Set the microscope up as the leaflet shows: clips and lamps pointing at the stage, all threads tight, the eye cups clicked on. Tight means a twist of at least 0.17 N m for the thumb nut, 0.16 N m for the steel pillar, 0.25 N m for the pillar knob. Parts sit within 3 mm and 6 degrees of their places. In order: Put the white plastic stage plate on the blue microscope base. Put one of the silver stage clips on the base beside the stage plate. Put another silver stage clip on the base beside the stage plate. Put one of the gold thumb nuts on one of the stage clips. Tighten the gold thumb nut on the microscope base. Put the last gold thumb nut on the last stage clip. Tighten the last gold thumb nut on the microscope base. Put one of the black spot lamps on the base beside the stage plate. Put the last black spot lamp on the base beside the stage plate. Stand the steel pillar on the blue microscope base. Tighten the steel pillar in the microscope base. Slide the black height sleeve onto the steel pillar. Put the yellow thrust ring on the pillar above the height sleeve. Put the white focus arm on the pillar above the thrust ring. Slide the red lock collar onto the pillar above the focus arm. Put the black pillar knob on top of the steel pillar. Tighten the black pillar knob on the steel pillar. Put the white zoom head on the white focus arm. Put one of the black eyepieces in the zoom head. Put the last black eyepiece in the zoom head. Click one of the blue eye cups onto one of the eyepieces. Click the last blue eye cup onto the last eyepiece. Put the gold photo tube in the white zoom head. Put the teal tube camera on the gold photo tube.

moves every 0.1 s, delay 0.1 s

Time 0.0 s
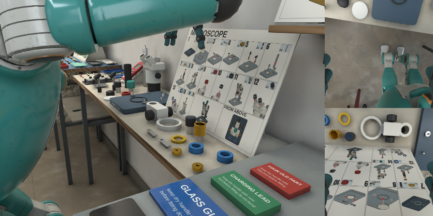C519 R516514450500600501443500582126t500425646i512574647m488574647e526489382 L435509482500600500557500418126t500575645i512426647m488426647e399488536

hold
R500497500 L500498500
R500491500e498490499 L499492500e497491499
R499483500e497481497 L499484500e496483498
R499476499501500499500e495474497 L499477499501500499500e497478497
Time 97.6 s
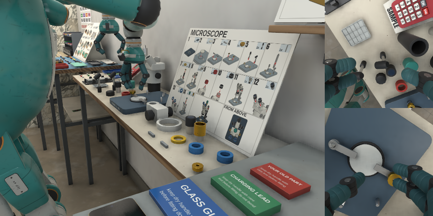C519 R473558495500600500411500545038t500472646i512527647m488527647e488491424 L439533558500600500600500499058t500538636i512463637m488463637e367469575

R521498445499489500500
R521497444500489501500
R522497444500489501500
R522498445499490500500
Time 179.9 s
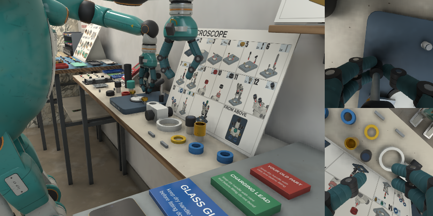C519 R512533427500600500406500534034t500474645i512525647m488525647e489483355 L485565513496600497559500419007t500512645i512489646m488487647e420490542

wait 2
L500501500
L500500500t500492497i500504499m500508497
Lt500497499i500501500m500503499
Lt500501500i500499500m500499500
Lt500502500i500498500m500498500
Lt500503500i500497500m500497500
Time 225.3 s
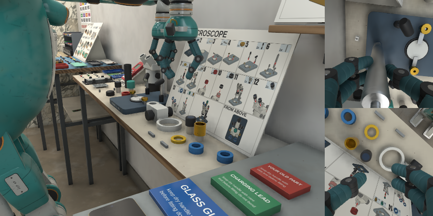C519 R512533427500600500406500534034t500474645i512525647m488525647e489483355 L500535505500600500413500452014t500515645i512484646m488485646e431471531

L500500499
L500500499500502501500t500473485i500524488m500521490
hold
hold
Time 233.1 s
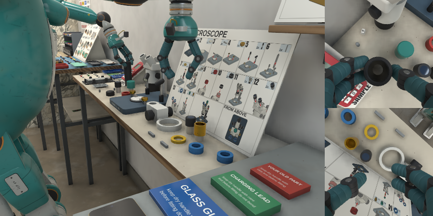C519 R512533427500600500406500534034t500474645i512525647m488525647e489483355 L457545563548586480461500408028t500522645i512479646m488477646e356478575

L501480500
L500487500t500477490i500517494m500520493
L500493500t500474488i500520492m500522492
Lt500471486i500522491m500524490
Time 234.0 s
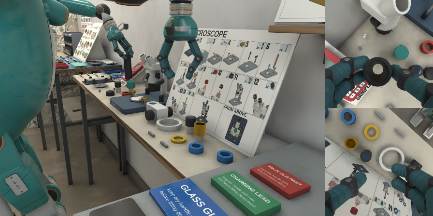C519 R512533427500600500406500534034t500474645i512525647m488525647e489483355 L457537563548586480461500408027t500522644i512479646m488477646e355474575

L507472491500500501500
L510461487
L512453484
L513450483
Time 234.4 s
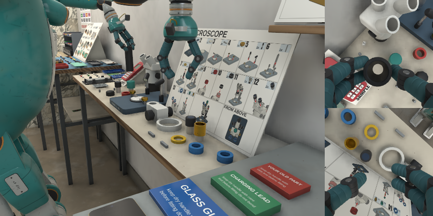C519 R512533427500600500406500534034t500474645i512525647m488525647e489483355 L460525559547586480461500408027t500522644i512479646m488477646e358470575

L514448483501500501500e518480499
L514449482e520480498
L516451479e524483496
L519454475500500501500
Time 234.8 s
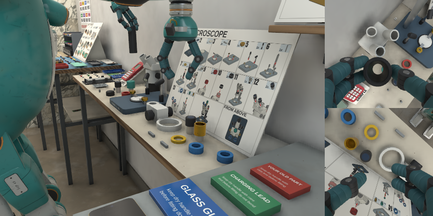C519 R512533427500600500406500534034t500474645i512525647m488525647e489483355 L465503551546587481461500408027t500522644i512479646m488477646e365462575

L525466467
L530480460501500501500
L533491456
L533499454501500500500
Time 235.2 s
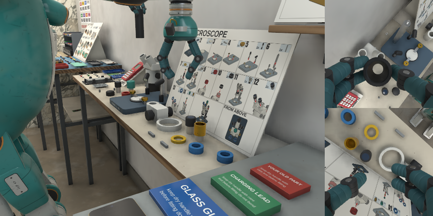C519 R512533427500600500406500534034t500474645i512525647m488525647e489483355 L476488537545587481461500408027t500522644i512479646m488477646e381457571

L532505455501500501500
L532506455
L530505459
L526505464501500500500
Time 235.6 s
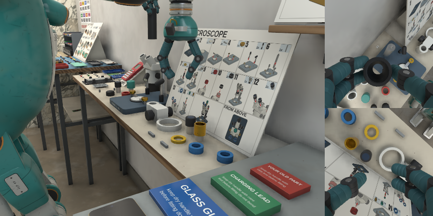C519 R512533427500600500406500534034t500474645i512525647m488525647e489483355 L491489517543588482461501408027t500522644i512479646m488477646e402456562

L518503474
L511502484500500500500
L505501493
L502500498
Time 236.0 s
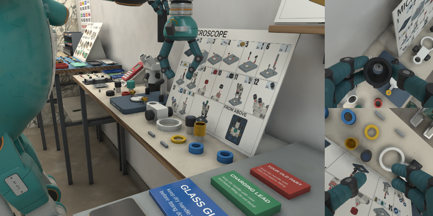C519 R512533427500600500406500534034t500474645i512525647m488525647e489483355 L500491505543589483461501408027t500522644i512479646m488477646e413456554

hold
hold
L499505500
L499510500501500500500e498501502
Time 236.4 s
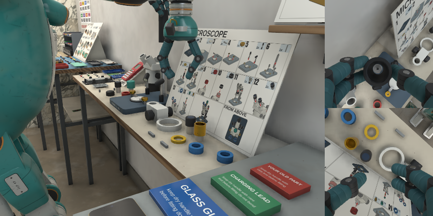C519 R512533427500600500406500534034t500474645i512525647m488525647e489483355 L500491505543589483461501408027t500522644i512479646m488477646e413456553

L500511500
L500509500
L500508499
L500507500
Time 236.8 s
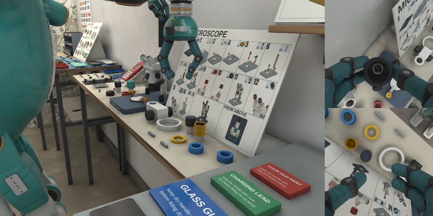C519 R512533427500600500406500534034t500474645i512525647m488525647e489483355 L500495505543589484461502408027t500522644i512479646m488477646e413457554

L499506500
L499505500
L500503500
hold
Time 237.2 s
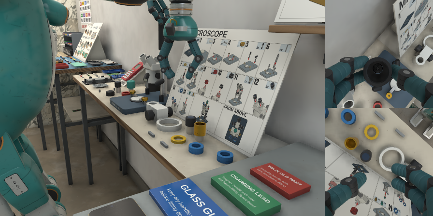C519 R512533427500600500406500534034t500474645i512525647m488525647e489483355 L500498505543589484461502408027t500522644i512479646m488477646e413459554

hold
hold
L500509500
L500518500
L499525500
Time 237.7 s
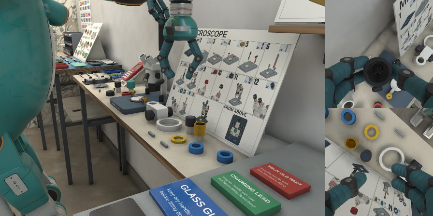C519 R512533427500600500406500534034t500474645i512525647m488525647e489483355 L500499505543589484461502408027t500522644i512479646m488477646e413460554

L500527500
L500528500
L499529499
L499529499
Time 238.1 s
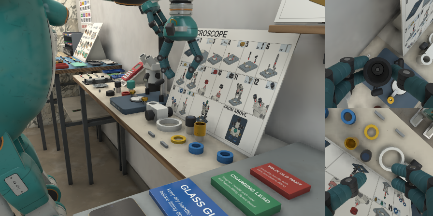C519 R512533427500600500406500534034t500474645i512525647m488525647e489483355 L500511505543589484461502408027t500522644i512479646m488477646e412466555

L499529499
L499530499
L499530499
L499529499
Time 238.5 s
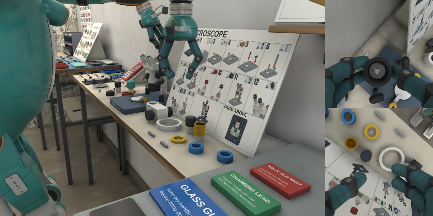C519 R512533427500600500406500534034t500474645i512525647m488525647e489483355 L500524505543589484461502408027t500522644i512479646m488477646e412473555

L498529499
L498528499
L498526499
L498520499t500473488i500523491m500525490
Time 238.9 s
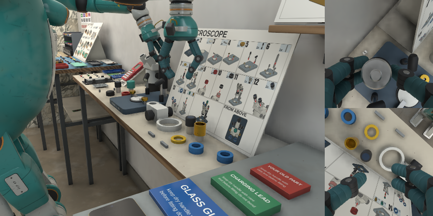C519 R512533427500600500406500534034t500474645i512525647m488525647e489483355 L500537505543589484461502408027t500522644i512479646m488477646e412480554

L498512499
L498508499
L498507499
L498505499500500500500
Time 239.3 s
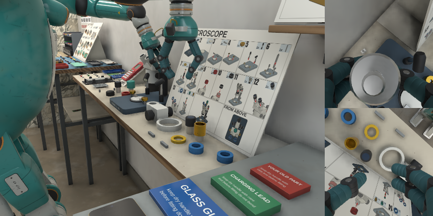C519 R512533427500600500406500534034t500474645i512525647m488525647e489483355 L500543505543589484461502408027t500522644i512479646m488477646e412483553

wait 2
Lt500479492i500517494m500519493
Lt500493498i500506498m500507498
Lt500501500i500499500m500499500
Lt500502500i500498500m500498500
Lt500503500i500498500m500498500
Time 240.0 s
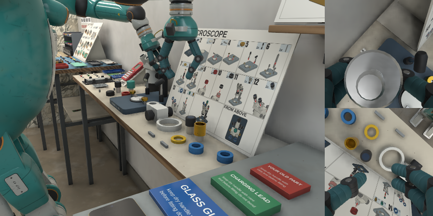C519 R512533427500600500406500534034t500474645i512525647m488525647e489483355 L500544505544589484461503408029t500522645i512477646m488476647e412484553

Lt500504500i500497500m500497500
Lt500511501i500489500m500490500
Li500488500m500490500
Lt500508501i500492500m500493500
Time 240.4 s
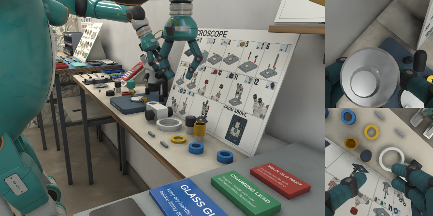C519 R512533427500600500406500534034t500474645i512525647m488525647e489483355 L500544505543589484461502408039t500527645i512472646m488471647e412484553

Lt500504500i500497500m500498500
hold
Li500501500
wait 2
Rt500497501i500502501m500503501
Rt500486504i500514503m500514503
Rt500470504i500531503m500532503
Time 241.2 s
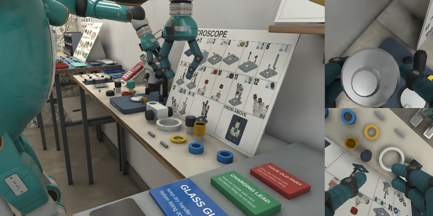C519 R512533427500600500406500534035t500474646i512525647m488525647e489483355 L500544505543589484461502408054t500536646i512465646m488465647e412484553

Rt500457500i500538501m500538501
Ri500536497m500536497
Ri500523496
Rt500489497
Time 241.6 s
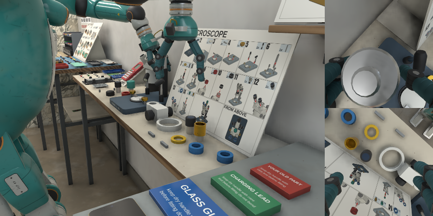C519 R512533427500600500406500534111t500434649i512562650m488563650e489483355 L500544505543589484461502408054t500536646i512465646m488465647e412484553

Rt500494498
Rt500497498
Rt500509500i500492500m500493500 L500496500
R499501499t500513500i500488500m500489500 L500488500
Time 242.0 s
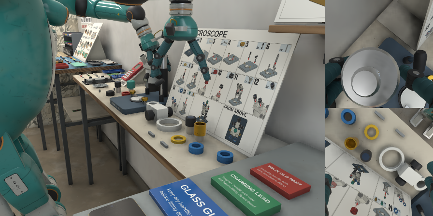C519 R512533427500600500406500534126t500424646i512574647m488573647e489483355 L500544505543589484461502408054t500536646i512465646m488465647e412484553

R498502497t500512500i500489500m500490500 L501476500
R497504496500501500500t500509499i500490499m500491499 L501466500
R496504496t500506499i500490499m500490499 L501459501
R495505495500501500500t500505500i500489500m500490500 L500459500
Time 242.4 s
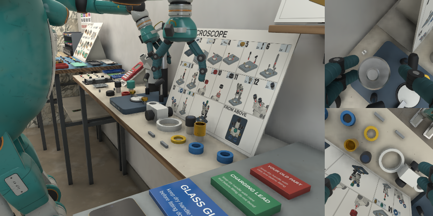C519 R511534426500600500406500535106t500438646i512560647m488561647e488483354 L500534505543589484461503408054t500536646i512465646m488465647e412478554

R494506494t500506500i500488500m500489500 L499459501
R493507493500501500500t500507500i500488497m500488499 L496462505500500501500
R492507492500501500500t500508500i500488493m500489496 L486475514501500504500
R492509491500502500500t500508500i500487487m500488490 L471496526503500507500
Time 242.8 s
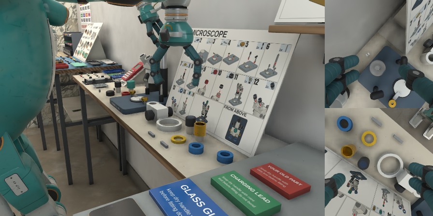C519 R508537423500600500407500536085t500445646i512546646m488548647e487483351 L499516505543589484461502408054t500536646i512465646m488465647e411469556

R491510491500502500500t500508499i500490487m500487485 L461509535503501509500
R489510490500502500500t500508495i500496493m500493490 L457513538503501510500
R489511489500502500500t500509491i500498495m500497493 L457514538504500510500
R490512488500502500500t500510488i500499498m500499497 L457515538504500510500e467495517
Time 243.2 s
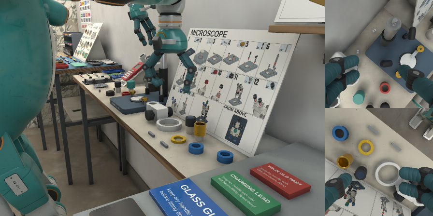C519 R504541419500600500408500539060t500455644i512532633m488532633e484483346 L483518519532594488461501408054t500536646i512465646m488465647e400466564

R491513489500502500500t500506492 L457515538503500510500e467494515
R493514490500503500500t500503495 L458514538503500510500
R496515491t500502496 L458514537504500510500
R499516492500502500500t500503498 L457514538504500510500
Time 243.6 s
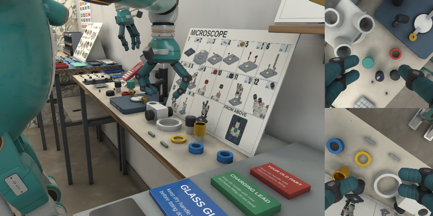C519 R501547414500600500409500542050t500465633i512531631m488531631e480483341 L464524536518598493460501408054t500536646i512465646m488465647e385465571

R503516494500503500500t500502501i500498499m500498499 L460514536504500509500
R506515496t500499501i500501500m500501500 L464513532503500508500
R508515498500502500500t500501498i500501500m500501500 L471510525502500507500
R510514500500502500500t500501497i500501500 L481506517502500505500
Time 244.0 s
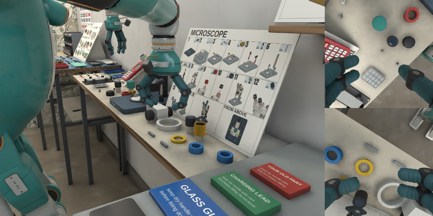C519 R502554411500600500411500545047t500467632i512531630m488530630e479486340 L445530552505600498460500408054t500536646i512465646m488465647e371464574

R511513500500502500500t500501498 L490504510501500503500
R511512500 L496501504
R510511501500501500500
R509510501
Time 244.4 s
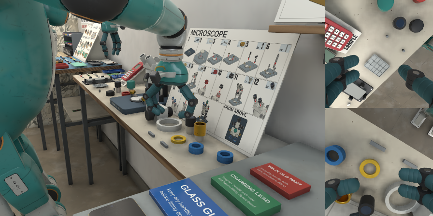C519 R506560411500600500412500547047t500468630i512532630m488532630e479489342 L439532557500600499460499408054t500536646i512465646m488465647e368463575

R508508501500501499500
R507507500500501499500
R506506500500501500500
R505505500
